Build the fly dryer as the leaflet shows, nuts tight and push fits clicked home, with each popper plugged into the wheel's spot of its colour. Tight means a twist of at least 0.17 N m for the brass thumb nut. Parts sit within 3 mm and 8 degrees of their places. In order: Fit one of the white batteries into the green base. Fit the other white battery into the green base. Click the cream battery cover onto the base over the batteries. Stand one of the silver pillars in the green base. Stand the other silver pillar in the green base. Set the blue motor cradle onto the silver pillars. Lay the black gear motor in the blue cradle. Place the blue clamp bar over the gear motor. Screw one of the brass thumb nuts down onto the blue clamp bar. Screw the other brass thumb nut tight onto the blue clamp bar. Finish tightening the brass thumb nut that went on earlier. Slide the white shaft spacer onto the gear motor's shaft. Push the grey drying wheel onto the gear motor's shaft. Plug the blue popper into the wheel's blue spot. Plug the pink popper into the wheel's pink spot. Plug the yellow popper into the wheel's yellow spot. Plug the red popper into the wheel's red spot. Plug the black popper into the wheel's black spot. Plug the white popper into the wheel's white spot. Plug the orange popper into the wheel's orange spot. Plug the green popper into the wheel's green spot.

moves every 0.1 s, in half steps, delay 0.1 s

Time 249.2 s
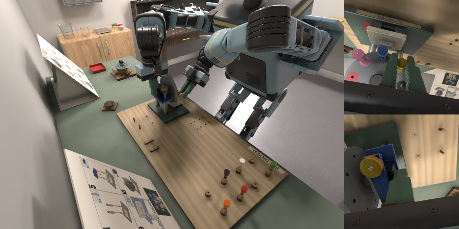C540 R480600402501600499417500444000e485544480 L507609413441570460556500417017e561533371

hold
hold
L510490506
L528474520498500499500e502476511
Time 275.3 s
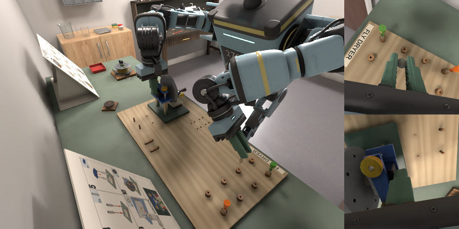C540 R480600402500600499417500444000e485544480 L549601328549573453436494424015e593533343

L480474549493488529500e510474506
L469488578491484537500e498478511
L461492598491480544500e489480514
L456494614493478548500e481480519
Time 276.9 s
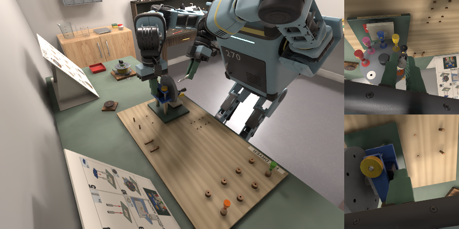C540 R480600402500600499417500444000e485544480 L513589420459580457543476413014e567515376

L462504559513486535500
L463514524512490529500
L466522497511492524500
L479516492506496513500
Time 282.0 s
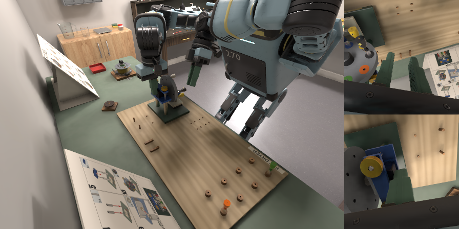C540 R480600402500600499417500444000e485545480 L515586393475586456523461411025e578520359

L522516376492520457500e535522460
L522516376495520456500e530522467
L521514378496520457500e524522473
L521512378498522458500e518520479
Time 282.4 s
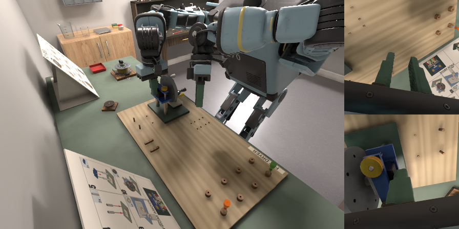C540 R480600402500600499417500444000e485544480 L520590365497589454495454411025e586525350

L519514377501522458500e510520485
L519514377501520458500e499522490
L519512377501520458500e489524495
L521512378504520457500e481526500
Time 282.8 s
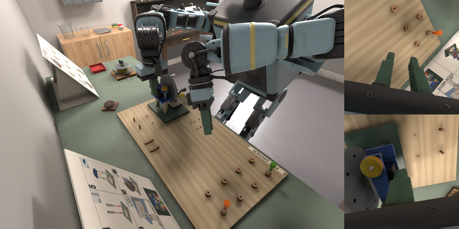C540 R480600402500600499417500444000e485544480 L524593337518587454467461414025e589530346

L520512380506520457500e472530506
L517510380505520458500
L515512395505518463500
L511518417506514468500
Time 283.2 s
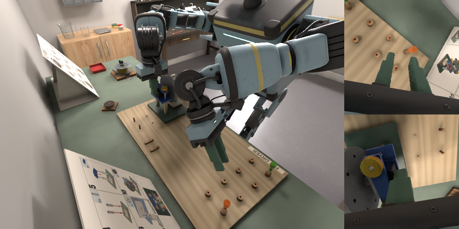C540 R480600402500600499417500444000e485544480 L529596310539580454445480419025e583537347

L508526443506512473500
L504536472503510476500
L499534490502508482500
L498516499
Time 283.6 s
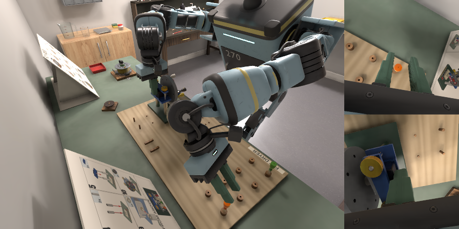C540 R480600402500600499417500444000e485544480 L532602297552572454436498423025e574548351

hold
L500500500
hold
hold
L500520500
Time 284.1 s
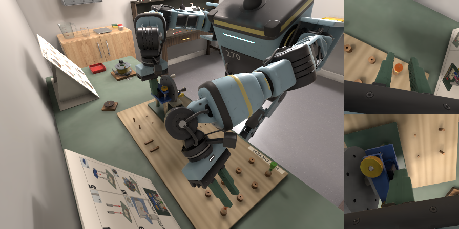C540 R480600402500600499417500444000e485544480 L531604297553571453434500425025e572551352

L498540499502500501500
L498544499
L500536500
L500520500
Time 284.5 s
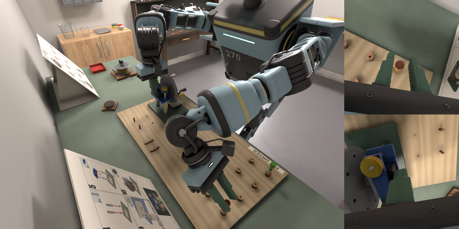C540 R480600402500600499417500444000e485544480 L531611297553571454434500425025e571555352

hold
L499500502
hold
L500500500499500502475
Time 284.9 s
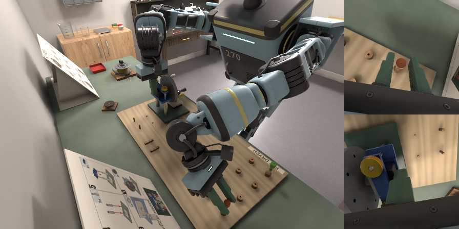C540 R480600402500600499417500444000e485544480 L531614297553571454434500425025e571557353

hold
hold
hold
L500494500
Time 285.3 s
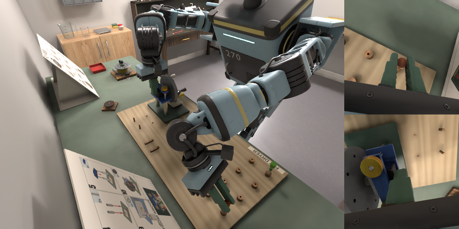C540 R480600402500600499417500444000e485544480 L531614297553571454434499425015e571556352

L500470500
L500442500501500503500
L499430502498496511500
L498432506495492516500
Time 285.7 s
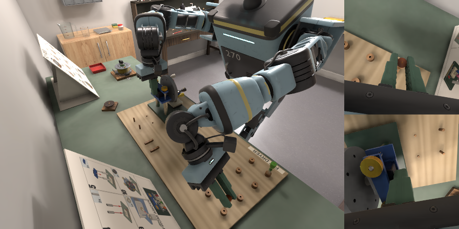C540 R480600402500600499417500444000e485544480 L531605297551572454435498424015e573552351

L497454527494492520500
L495476549494490525500
L492488576493486533500
L489494600494484539500
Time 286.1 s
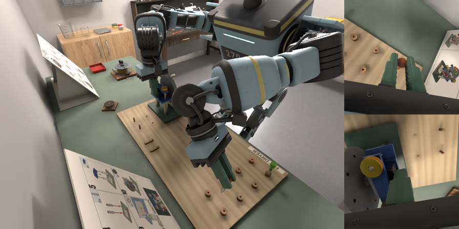C540 R480600402500600499417500444000e485544480 L530596305541578453442483420015e581542347

L489496614494482543500e541468484
L486496622494478546500e534470491
L486494626497476546500e525480495
L486494626499476547500e515484498
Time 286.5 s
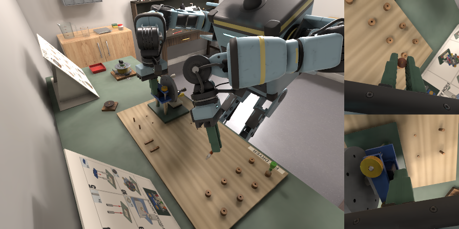C540 R480600402500600499417500444000e485544480 L527595330520586452463462415015e591535343

L484492625500478548500e506486502
L486492626503478547500e496488507
L486494626504476545500e485488512
L486494626506476546500e474488519
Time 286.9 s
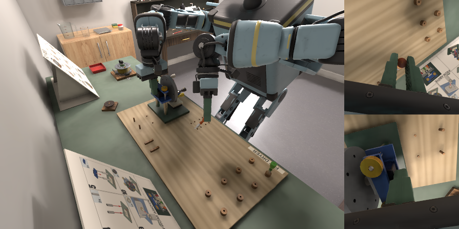C540 R480600402500600499417500444000e485544480 L524593357497589454494454412014e593532344

L483492627508478548500e465488525
L483490627509478546500e456488531
L486490626511478545500e448488540
L485490623513478546500e443488549
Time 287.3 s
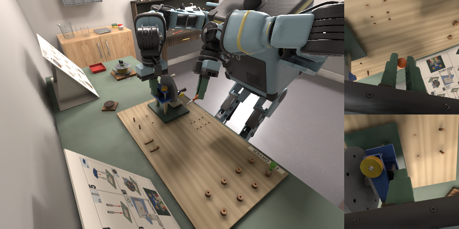C540 R480600402500600499417500444000e485544480 L521591385474586456525462411014e585529349

L486490622514480545500e437490557
L486492615514482542500e436494563
L484498592514484537500e447498557
L481506564513486532500
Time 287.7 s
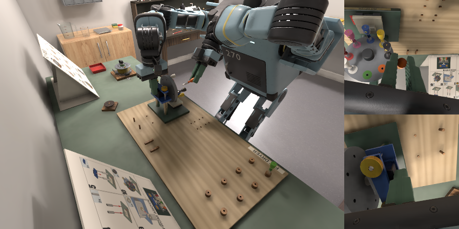C540 R480600402500600499417500444000e485544480 L518589411452577458547483414014e571526362

L476516527512488526500
L471524501510492521500
L480516494506496513500
hold
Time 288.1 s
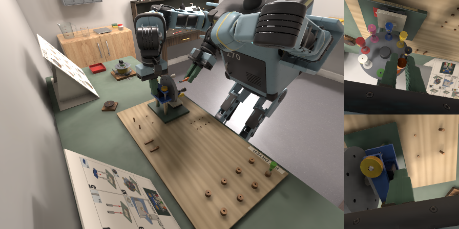C540 R480600402500600499417500444000e485544480 L512593416442571460556499417015e565530367

L500500500
hold
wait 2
L495500497
L490500494
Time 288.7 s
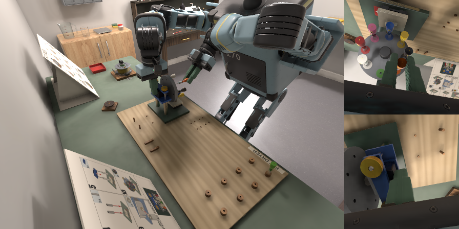C540 R480600402500600499417500444000e485544480 L512593416441571460556500417014e565531367

L490500494
L492500495
L493500496
L495500497
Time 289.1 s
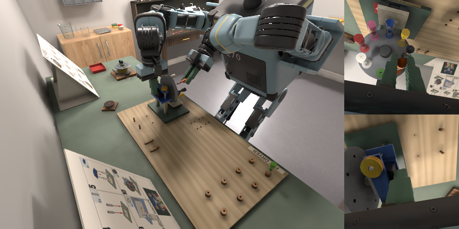C540 R480600402500600499417500444000e485544480 L510593415441571460556500417014e565531366

L493500496
L493500496
L495500497
hold
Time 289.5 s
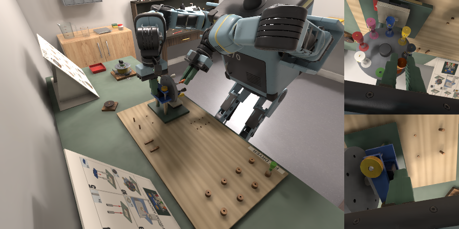C540 R480600402500600499417500444000e485544480 L509593414441571460556500417014e565531366

hold
hold
L497500498
L492500495
R503500502 L491500492
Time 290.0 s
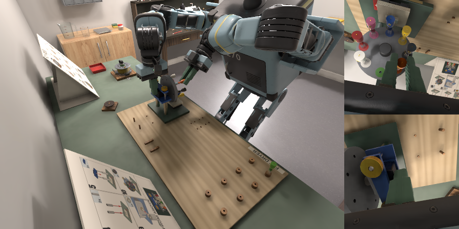C540 R480600402500600499417500444000e485544480 L508593413441571460556500417014e565532365

L490500494
R505500503 L488498492
R507500504 L488498490
L488500490
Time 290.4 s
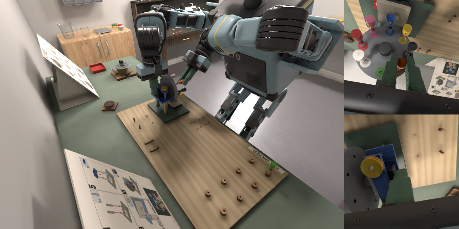C540 R480600402500600499417499444000e485544480 L507593413442571461556499417014e566532365

hold
hold
R503500502 L493500493
R500500500 L497500498
L500500500e500494504
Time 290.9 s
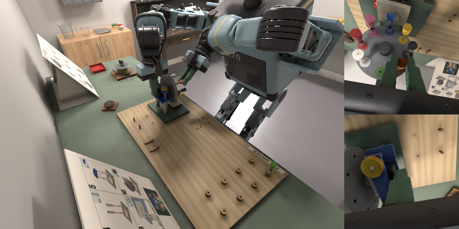C540 R480600402500600499417499444000e485544480 L507593413442571461556499417014e566532365

L505500503
hold
hold
hold
L505500503500500500511
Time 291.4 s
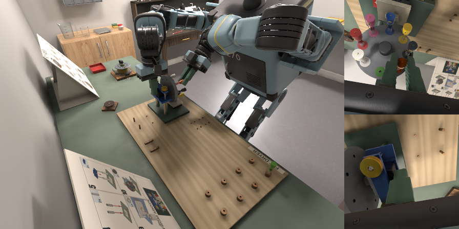C540 R480600402501600499417500444000e485545480 L507593413441570460556500417014e566531365

hold
hold
hold
L510490506
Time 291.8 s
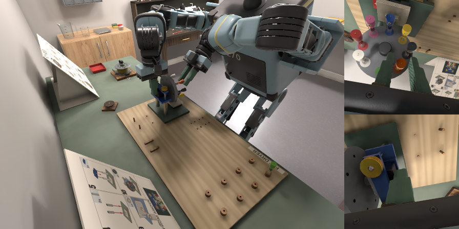C540 R480600402500600499417500444000e485545480 L507593413441570460556500417025e566531365

L529472518
L540460526496502495500
L543454525491506487500
L541460507487510480500
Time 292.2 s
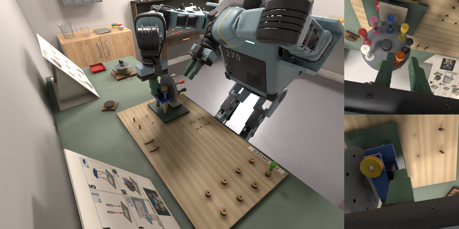C540 R480600402500600499417500444000e485545480 L514586417443571459555496416025e566528367

L537478479486514474500e526472488
L541494448483516468500e540480466
L549508420480520461500
L555518402480524454500
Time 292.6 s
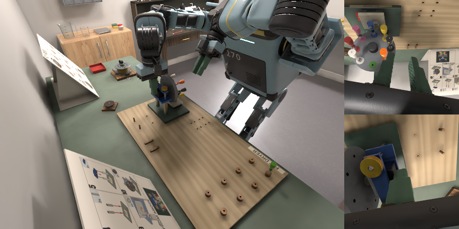C540 R480600402500600499417500444000e485544480 L523582410454577456542475413025e572521364

L559520393480526449500
L561520390481528448500e577512440
L562520388481530448500e579510446
L563520391484530447500
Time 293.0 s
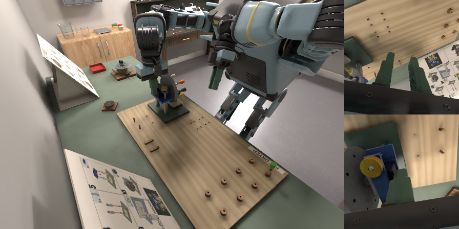C540 R480600402500600499417500444000e485544480 L536587386475584452509452413025e588524350

L563520391485530445500
L561520390488530445500
L561518390492530445500e568522472
L562518388495530445500e567520477
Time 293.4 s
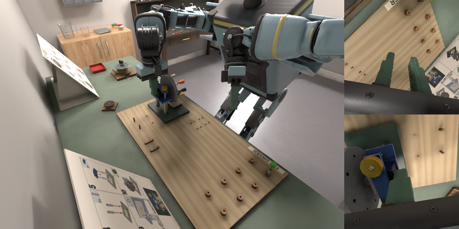C540 R480600402500600499417500444000e485544480 L550591361499585447468449420025e604529340

L561516390495530445500e560520481
L560516391498530444500e552518486
L558516395501528446500e544516490
L550516406502524452500
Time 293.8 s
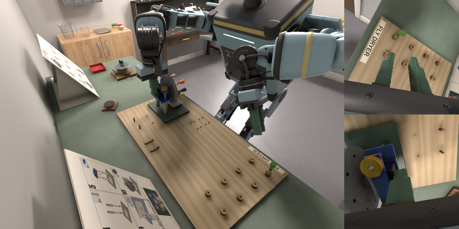C540 R480600402500600499417500444000e485544480 L563595337521580444433470432025e618534335

L538520429501520458500
L525528454501516465500
L512538477502512471500
L505532492503510481500
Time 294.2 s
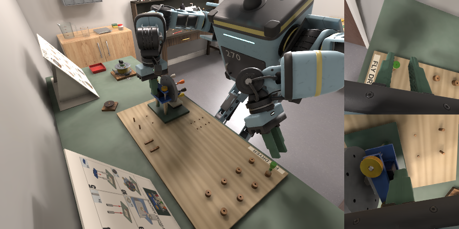C540 R480600402500600499417500444000e485545480 L571601324537573442419495442025e622537334

L501516498
L503504499498500499500
L500500500
hold
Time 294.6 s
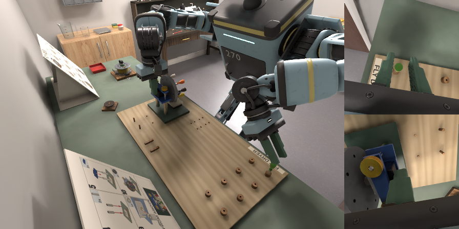C540 R480600402500600499417500444000e485545480 L572604323540571441417500444025e620539334

L500510500
L501532498
L502544497e489512498
L501542498
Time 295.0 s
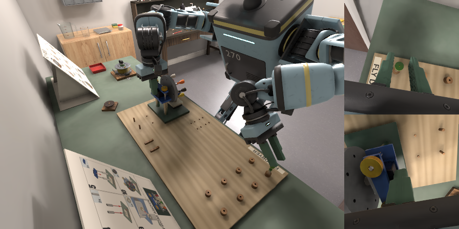C540 R480600402500600499417500444000e485545480 L572609323540571441417500444025e619541333

L502528501
L502512501
hold
hold
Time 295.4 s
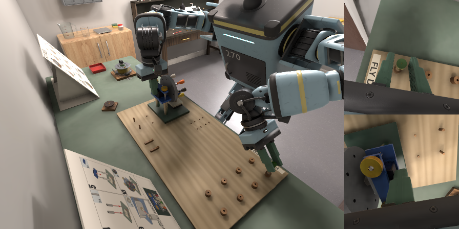C540 R480600402500600499417500444000e485544480 L572614323540571441417500444025e617542333

L500500500499500502475
hold
hold
hold
L500484500
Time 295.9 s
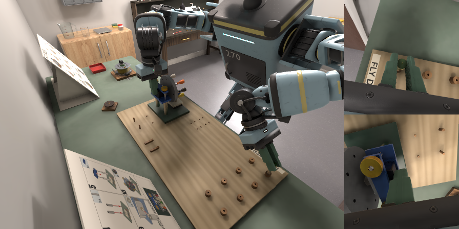C540 R480600402500600499417500444000e485544480 L572614323539571441417499444014e617543333

L500454500
L498432503
L496426507501500503500
L489434517498498506500e507470507
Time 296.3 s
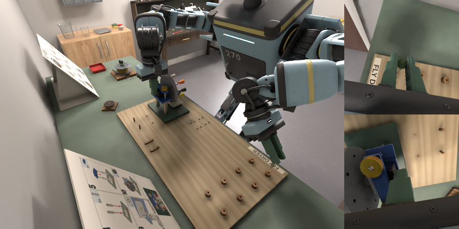C540 R480600402500600499417500444000e485544480 L571603323538571441417499444014e620539334

L483448534498494511500e489472510
L474460548498492515500e482474510
L470466550498492518500
L468468558498490522500
